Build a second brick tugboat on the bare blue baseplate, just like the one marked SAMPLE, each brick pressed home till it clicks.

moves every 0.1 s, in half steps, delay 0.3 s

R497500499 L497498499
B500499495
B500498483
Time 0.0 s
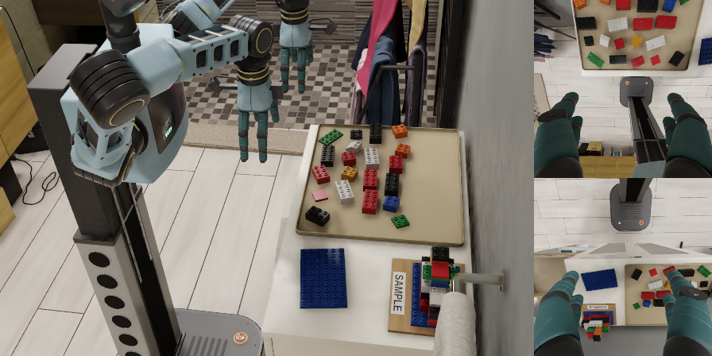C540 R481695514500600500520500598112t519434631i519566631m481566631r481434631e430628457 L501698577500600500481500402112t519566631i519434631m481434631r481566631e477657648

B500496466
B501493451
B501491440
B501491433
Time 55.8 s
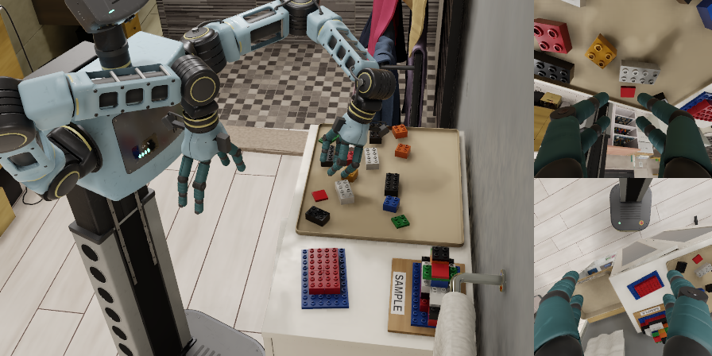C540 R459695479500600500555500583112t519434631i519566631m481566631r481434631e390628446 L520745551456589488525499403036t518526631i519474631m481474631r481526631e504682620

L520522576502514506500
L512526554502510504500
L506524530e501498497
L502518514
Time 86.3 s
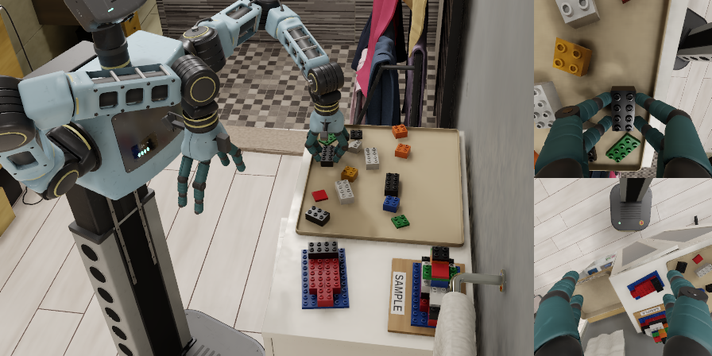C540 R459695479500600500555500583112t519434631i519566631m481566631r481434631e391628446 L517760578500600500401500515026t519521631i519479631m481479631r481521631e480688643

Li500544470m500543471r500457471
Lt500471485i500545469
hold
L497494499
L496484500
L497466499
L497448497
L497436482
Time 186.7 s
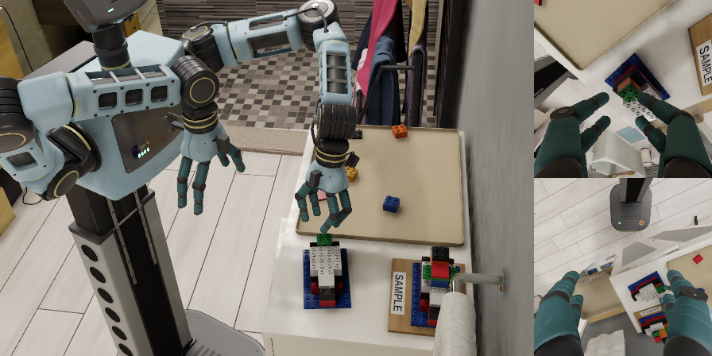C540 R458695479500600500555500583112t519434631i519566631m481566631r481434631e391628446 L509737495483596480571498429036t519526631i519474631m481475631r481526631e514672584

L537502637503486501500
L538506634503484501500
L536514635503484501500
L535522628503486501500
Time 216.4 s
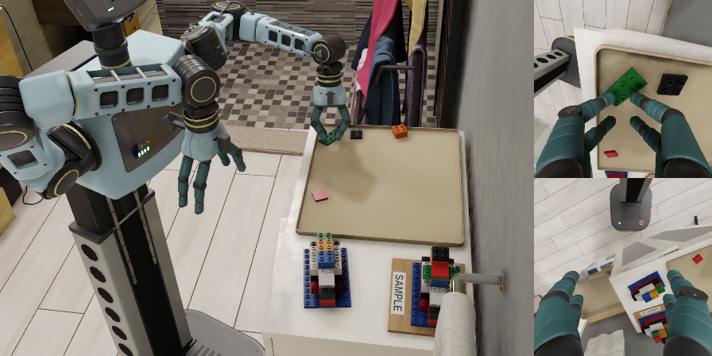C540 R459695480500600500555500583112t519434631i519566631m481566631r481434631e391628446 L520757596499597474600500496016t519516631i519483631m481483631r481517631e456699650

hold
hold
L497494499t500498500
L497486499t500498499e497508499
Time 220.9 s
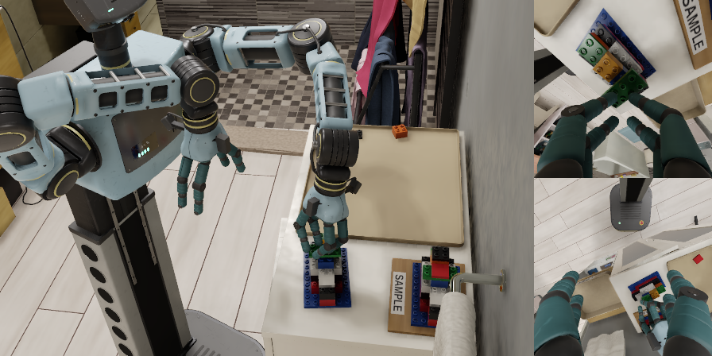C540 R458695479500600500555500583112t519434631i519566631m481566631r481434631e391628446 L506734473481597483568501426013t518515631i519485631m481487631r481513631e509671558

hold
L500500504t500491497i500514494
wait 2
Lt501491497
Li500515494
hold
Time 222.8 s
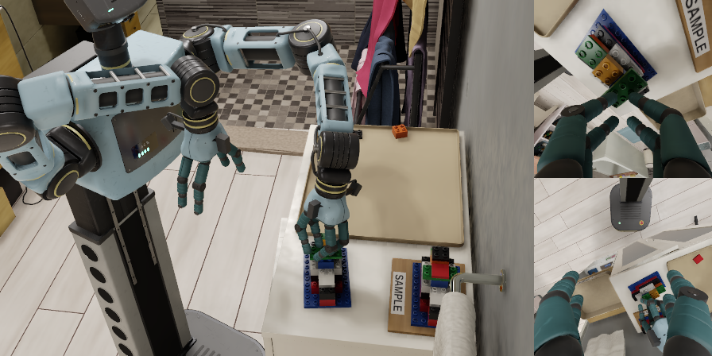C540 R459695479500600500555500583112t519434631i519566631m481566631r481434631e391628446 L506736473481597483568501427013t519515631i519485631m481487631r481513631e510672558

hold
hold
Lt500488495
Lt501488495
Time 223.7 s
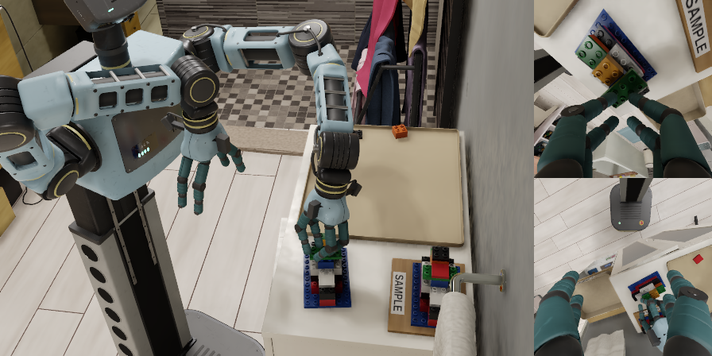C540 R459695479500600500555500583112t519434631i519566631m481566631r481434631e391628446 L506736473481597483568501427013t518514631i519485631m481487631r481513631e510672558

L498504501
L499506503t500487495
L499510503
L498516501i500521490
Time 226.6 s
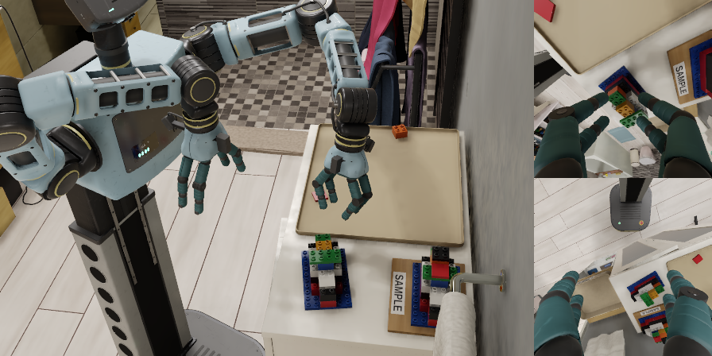C540 R459695479500600500555500583112t519434631i519566631m481566631r481434631e390628446 L520730500484596479578500438038t519527631i519473631m481473631r481527631e514669586

L564500634502462499500
L562502635503460501500
L561502633502458499500
L561502633502458499500
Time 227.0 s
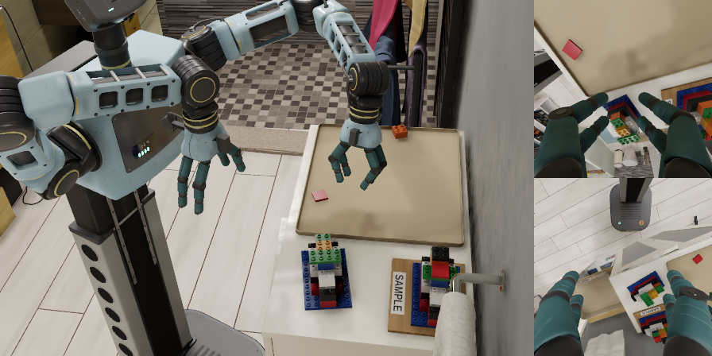C540 R459695479500600500555500583112t519434631i519566631m481566631r481434631e391628446 L530730521487596476588500452038t519528631i519473631m481473631r481527631e510671606

L563504632502458499500
L564508634502460499500
L564512634502464499500
L564516634502466499500
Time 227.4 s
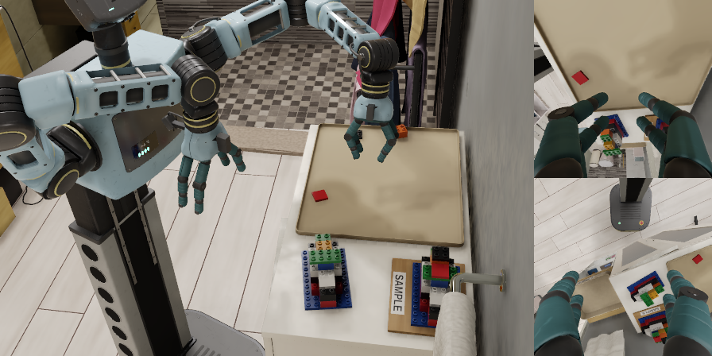C540 R459695479500600500555500583112t519434631i519566631m481566631r481434631e391628446 L540730542493596474596500473038t519528631i519473631m481473631r481527631e503676621

L563522632502470499500
L562528630502472499500
L559538627502476499500
L555546620502478499500
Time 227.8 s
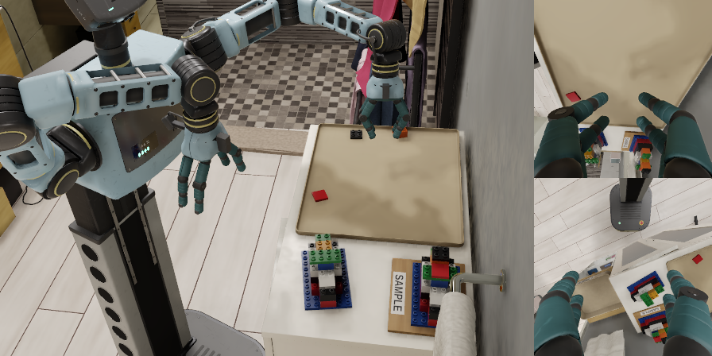C540 R459695480500600500555500583112t519434631i519566631m481566631r481434631e391628446 L551732563498596473600500493038t519528631i519473631m481473631r481527631e496680631

L548558603502482499500
L539564586502484499500
L526566561502488499500
L516562537
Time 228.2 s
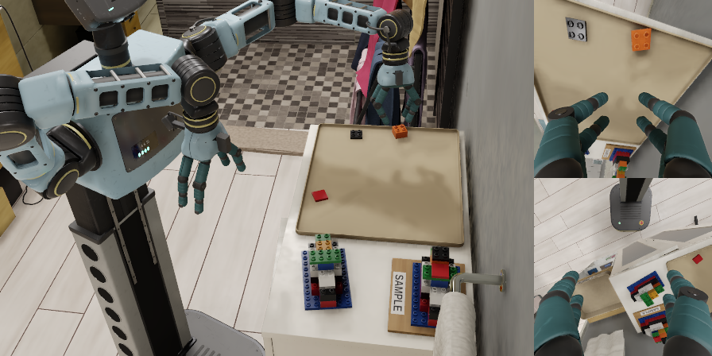C540 R459695480500600500555500583112t519434631i519566631m481566631r481434631e391628446 L561737584502596473600500507038t519528631i519473631m481473631r481527631e492683635

L506550519504494498500
L501534508
L499518503501498497500
hold
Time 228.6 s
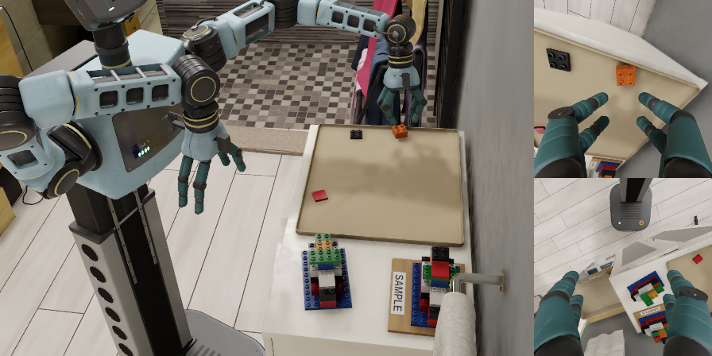C540 R459695480500600500555500583112t519434631i519566631m481566631r481434631e391628446 L566746594503596473599501514038t519528631i519473631m481473631r481527631e492684635

hold
hold
hold
hold
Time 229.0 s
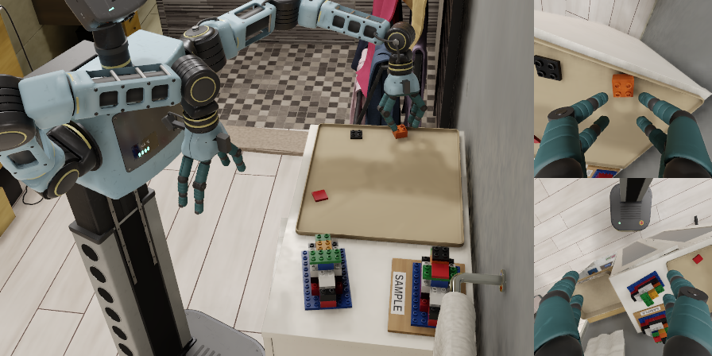C540 R459695479500600500555500583112t519434631i519566631m481566631r481434631e391628446 L567752596504597474599500516038t519528631i519473631m481473631r481527631e493685634

hold
L495498498
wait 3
L497506497501498502500
L497516497501496502500
L497526497
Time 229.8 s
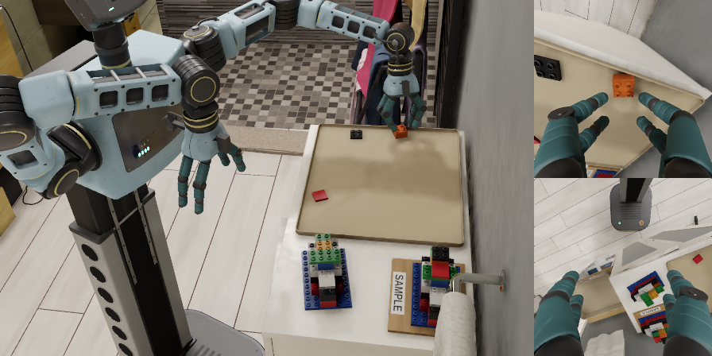C540 R459695479500600500555500583112t519434631i519566631m481566631r481434631e391628446 L566752596504596474599500516038t519528631i519473631m481473631r481527631e493685634

L497530499
L497522499
L497514499t500495500i500504500m500505500r500495500
hold
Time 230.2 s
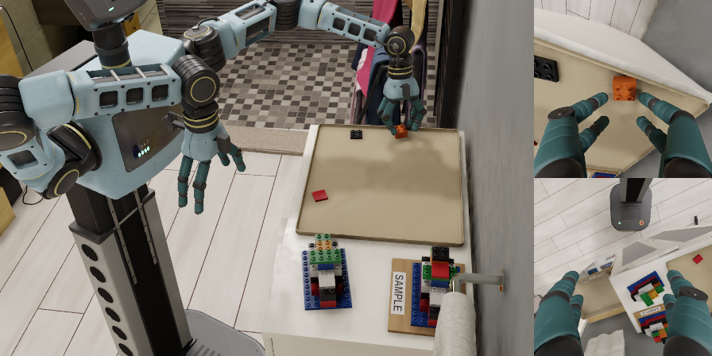C540 R459695479500600500555500583112t519434631i519566631m481566631r481434631e391628446 L566755596504597474599501517038t519528631i519473631m481473631r481527631e493685634

L497502499t500495500i500504500m500505500r500495500
Lt500495500i500504500m500505500r500495500
L496500502t500497500i500504500m500505500r500495500
Lt499500500i500499500m500505500r500495500
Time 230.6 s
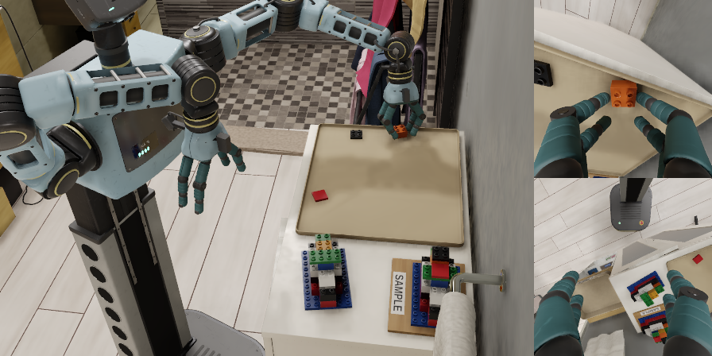C540 R459695479500600500555500583112t519434631i519566631m481566631r481434631e391628446 L566758595504597474598501517031t519524631i519476631m481477631r481523631e494685633

Lt500501500m500505500r500495500
Lm500505500r500495500
L497498499m500505500r500495500
Lm500505500r500495500
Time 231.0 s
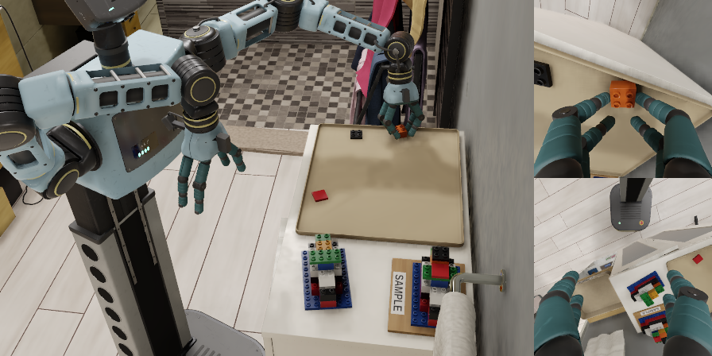C540 R459695479500600500555500583112t519434631i519566631m481566631r481434631e391628446 L566758596504597474598500517030t518523632i519476631m481482631r481518631e494685633

Lm500505500r500495500
Lt500486495i500519494m500518492r500483492
Lt500473488i500537482m500533478r500468478
Lt500466481i500546469m500538466r500462467
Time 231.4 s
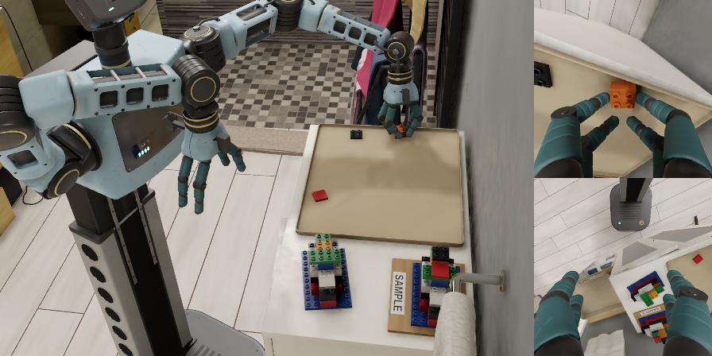C540 R459695480500600500555500583112t519434631i519566631m481566631r481434631e391628446 L566758596504597474598501517031t519523632i519476631m481488631r481512631e494685633

Lt500468483i500546469m500535469r500465470
Lm500535469r500465470
hold
L497492499
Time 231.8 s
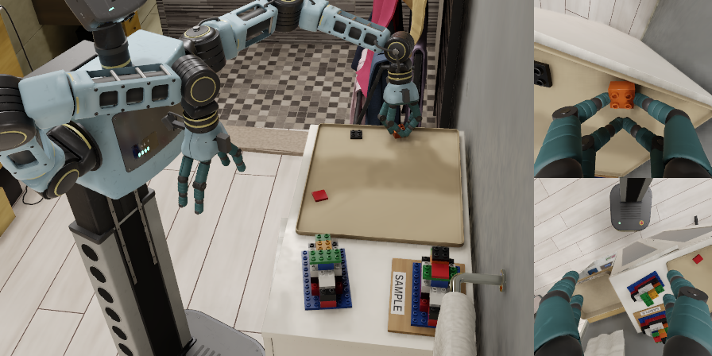C540 R459695479500600500555500583112t519434631i519566631m481566631r481434631e391628446 L566758596504597474598501517024t519519630i519478630m481496628r481505628e494685633

L496484500
L496464500
L497442497
L490422487500502500500
L483408470
L471406447
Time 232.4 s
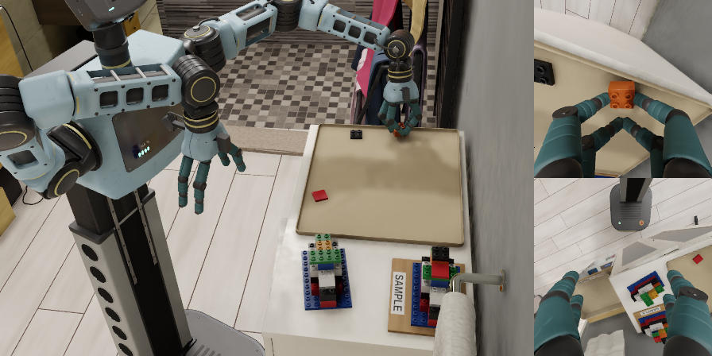C540 R459695479500600500555500583112t519434631i519566631m481566631r481434631e391628446 L566756596504597474598500517024t519519630i519478630m481496628r481505628e493685634

L459412424500504500500
L449426402
L442440390501506502500
L438454381501506502500
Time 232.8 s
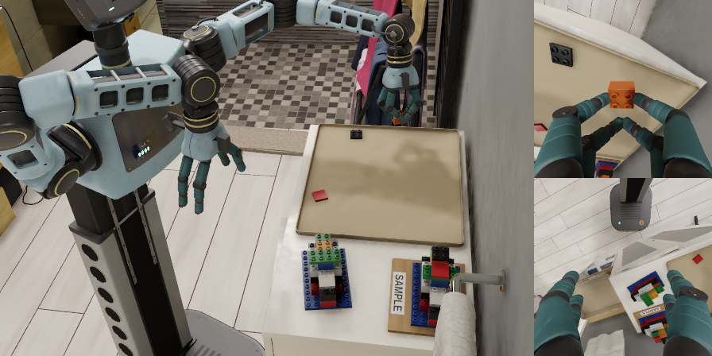C540 R459695480500600500555500583112t519434631i519566631m481566631r481434631e391628446 L565743592504597474599500517024t519519630i519478630m481496628r481505628e492684635

L434466376501506502500t499470484i500547468
L433474374498508501500
L432482372498508501500e535482459
L432486372499508503500e541478452
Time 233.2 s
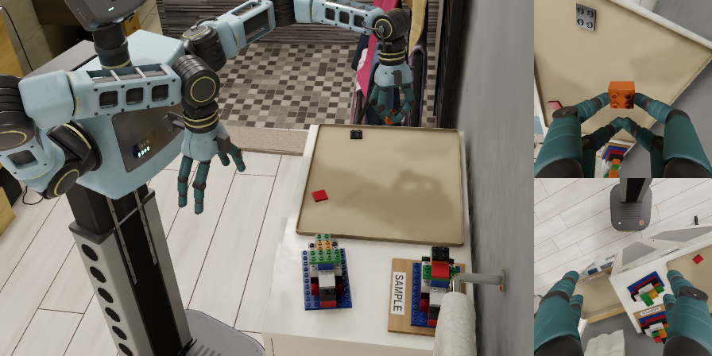C540 R459695479500600500555500583112t519434631i519566631m481566631r481434631e391628446 L557733575504597475599500514024t519519630i519478630m481496628r481505628e493683634

L432490372499508503500e544474444
L432492372499510503500
L431496373498510501500
L431498373498510501500
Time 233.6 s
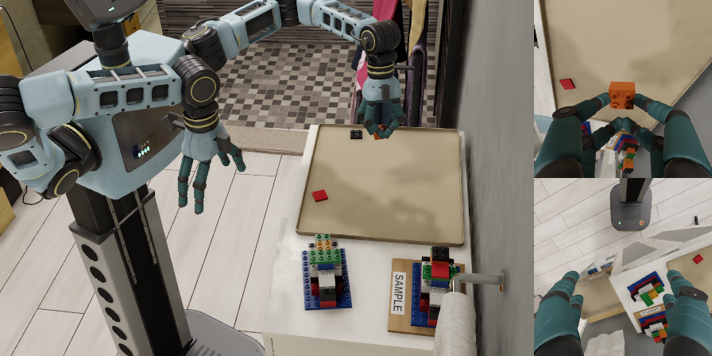C540 R459695480500600500555500583112t519434631i519566631m481566631r481434631e391628446 L547729555502597475599500510024t518519630i519478630m481496628r481505628e498680629

L431498373498508501500
L432500372500508500500e541474402
L432500372500508500500
L432500372500508500500
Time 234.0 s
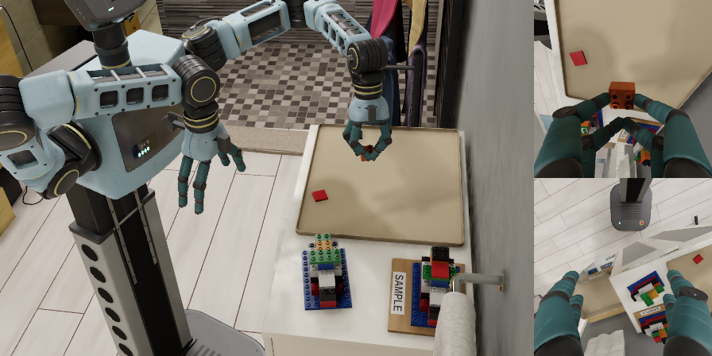C540 R459695479500600500555500583112t519434631i519566631m481566631r481434631e391627446 L537729535500597475600501506024t518519630i519478630m481496628r481505628e505676618

L432498372498506501500
L432500372498506501500
L433502374
L437506383498504501500
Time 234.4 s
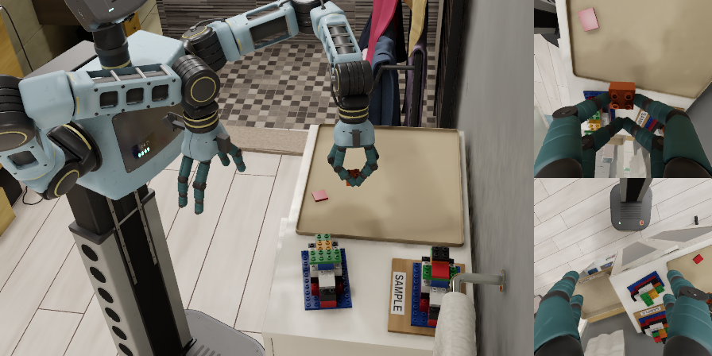C540 R459695479500600500555500583112t519434631i519566631m481566631r481434631e391628446 L527729514499597476600501501024t518519630i519478630m481496628r481505628e512673602

L442510394498504501500
L452514412t501470485i499547467
L462520431
L476524454
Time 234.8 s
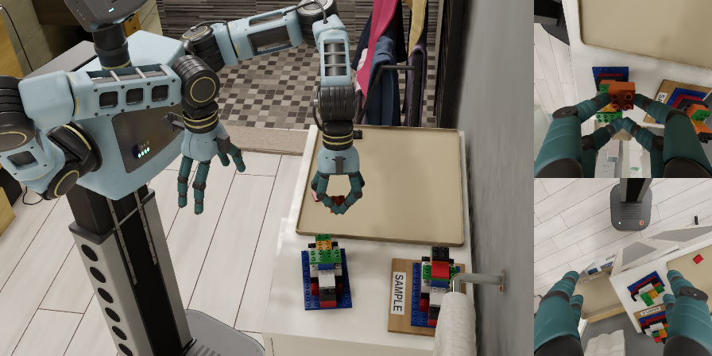C540 R459695479500600500555500583112t519434631i519566631m481566631r481434631e391628446 L518729496498597476600501499024t518519630i519478630m481496628r481505628e514671584

L485524476
L493518490
hold
hold
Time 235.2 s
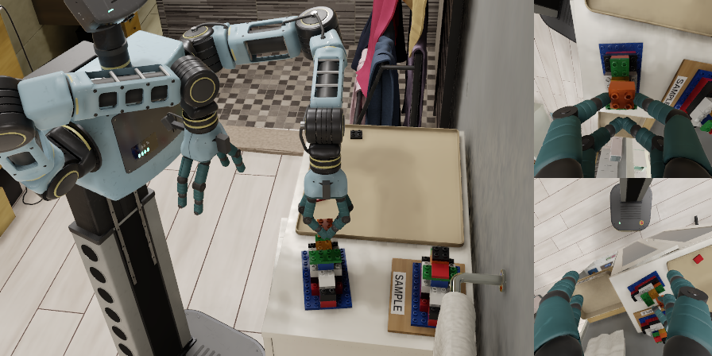C540 R458695479500600500555500583112t519434631i519566631m481566631r481434631e391628446 L510732482497597476600502497024t519519630i519478630m481496628r481505628e513672571

L498502501
hold
hold
hold
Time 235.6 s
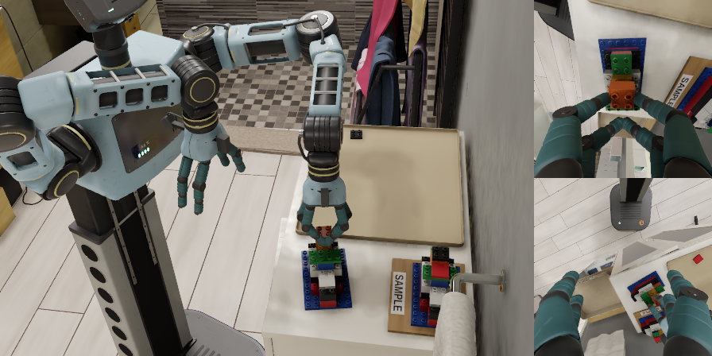C540 R459695479500600500555500583112t519434631i519566631m481566631r481434631e391628446 L510734480498597475600502497024t519519630i519478630m481496628r481505628e513673570

hold
hold
L499498503
L500498504
Li499547466
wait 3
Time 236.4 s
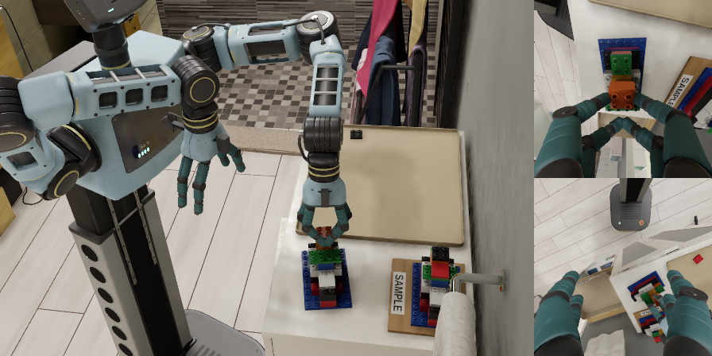C540 R459695479500600500555500583112t519434631i519566631m481566631r481434631e391628446 L510735480498597475600502497024t519519630i519478630m481496628r481505628e513673570

L497502499499498503500
L497504497499494503500
L496508495499494503500e499500492
L497512497e499500492
L497510497
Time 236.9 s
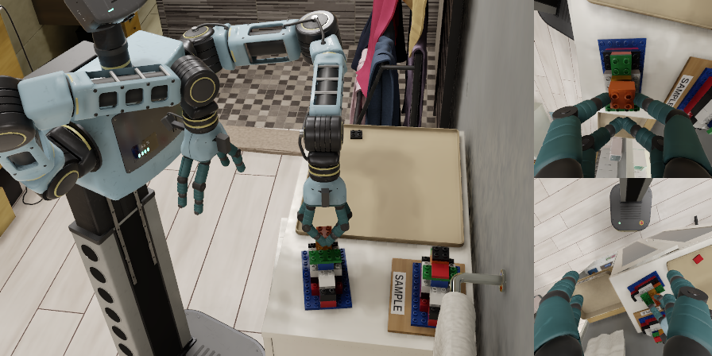C540 R459695479500600500555500583112t519434631i519566631m481566631r481434631e391628446 L510735480497597475600502498024t519519630i519478630m481496628r481505628e513673570

L497508499
hold
hold
L498500501
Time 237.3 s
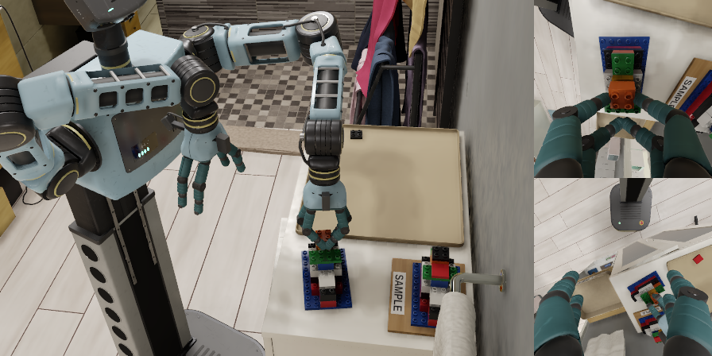C540 R459695479500600500555500583112t519434631i519566631m481566631r481434631e391627446 L510737479497597475600503500024t519519630i519478630m481496628r481505628e513673569

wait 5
L497500499
hold
L497502499
L498502501498500501500
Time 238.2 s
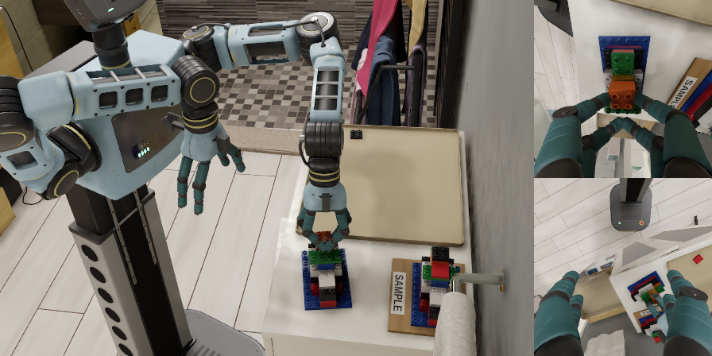C540 R459695479500600500555500583112t519434631i519566631m481566631r481434631e391627446 L510737479497597475600503500024t519519630i519478630m481496628r481505628e513673569

L498504501
L498510501t500471486i499547466
L498514501i499547465
L497520499
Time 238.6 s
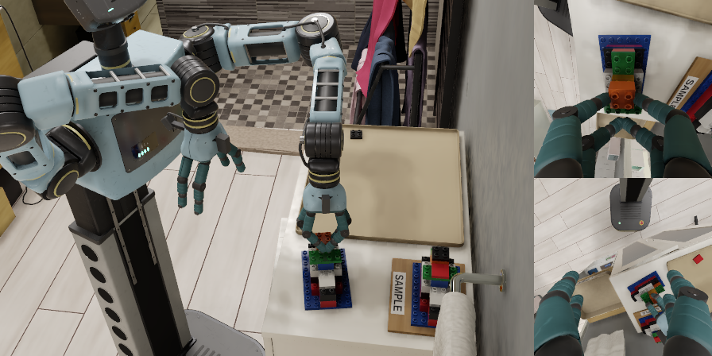C540 R459695479500600500555500583112t519434631i519566631m481566631r481434631e391627446 L510738479497597474600503500024t519519630i519478630m481496628r481505628e513674569

L497526499i499546466
L499526498
Lt500468482i500545470
hold
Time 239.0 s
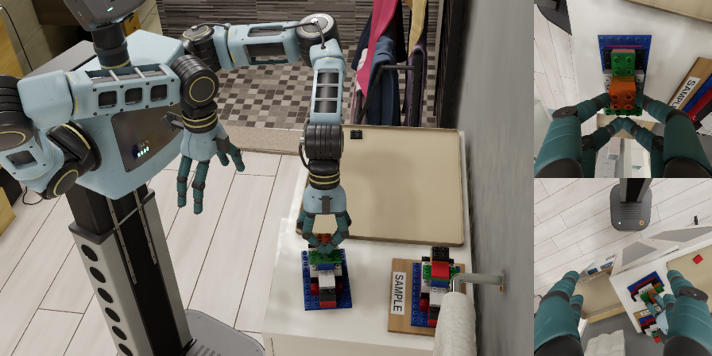C540 R458695479500600500555500583112t519434631i519566631m481566631r481434631e391627446 L509739479497597474600503500024t519519630i519479630m481496628r481505628e513674569

L499520498501500502500
hold
hold
hold
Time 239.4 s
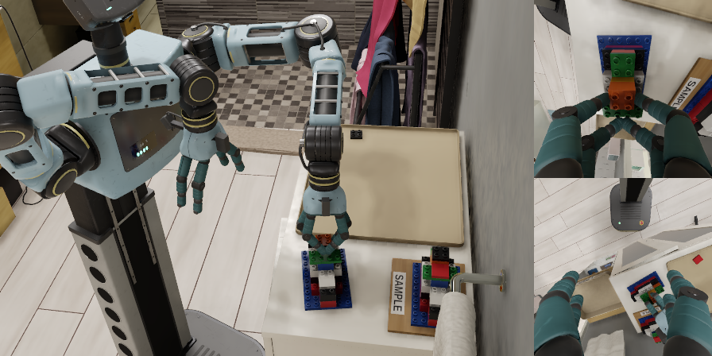C540 R458695480500600500555500583112t519434631i519566631m481566631r481434631e391627446 L510739479497597474600503500024t519519629i519478630m481496628r481505628e513675568

L498510501t500483493i500526489m500520487r500480487
L499500503t500500501i500501500m500499500r500499500
Lt500502500i500498500m500498500r500502500
L496500502t500504500i500497500m500497500r500504500
L496500502t500508500i500493500m500487501r500514501
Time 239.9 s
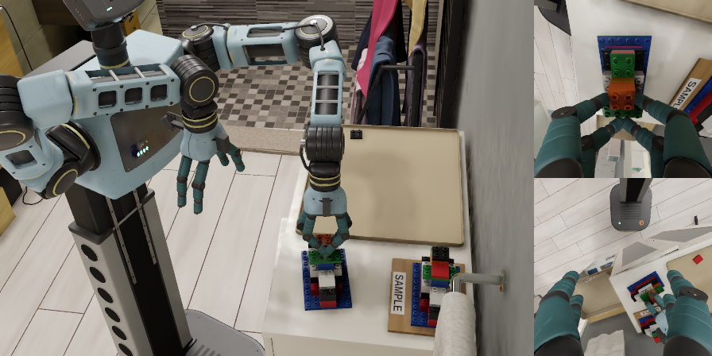C540 R458695479500600500555500583112t519434631i519566631m481566631r481434631e391628446 L510739479496597475600504500025t519519629i519477630m481495628r481505628e513675568

L497496503t500509501i500492501m500483502r500517502
L497488503t500505501i500496501m500485502r500515502
L499478503t500500501i500502500m500490501r500509501
L498466505i500504500r500505501
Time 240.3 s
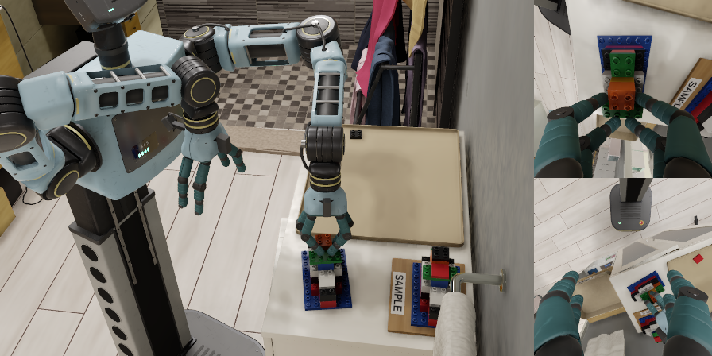C540 R459695479500600500555500583112t519434631i519566631m481566631r481434631e391628446 L510740479496597475600504500037t519525630i519472630m481486629r481514629e513675568

L498460512500498500500t500496500i500505500m500501500r500499500
L499460533499496498500t500496500i500504500r500498500
L500464561499494498500t500496500i500504500
L501472593499492498500t500498500i500504500m500504500r500496500
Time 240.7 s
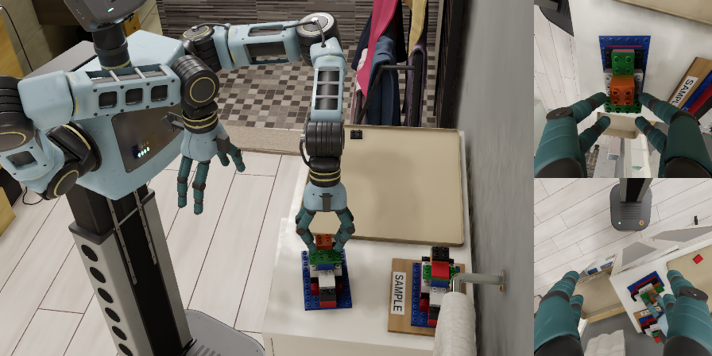C540 R459695479500600500555500583112t519434631i519566631m481566631r481434631e391627446 L510736479496597474600504500039t519527631i519472631m481474631r481525631e513674569

L500480617500492500500t500490497i500516495m500516495r500483495
L500490633502490499500t500497499i500505499m500505499r500495499
L501496641502488499500t500502501i500498501m500496501r500504501
L499502642502486499500e476508638
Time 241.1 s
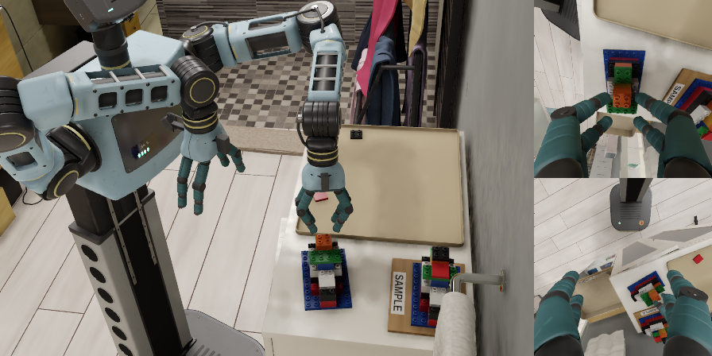C540 R458695479500600500555500583112t519434631i519566631m481566631r481434631e391627446 L510731489498596474600503503030t519523631i519477631m481479631r481521631e514671577

L499508642502486499500
L498518633502486499500
L499530624502486499500
L499544609502488499500
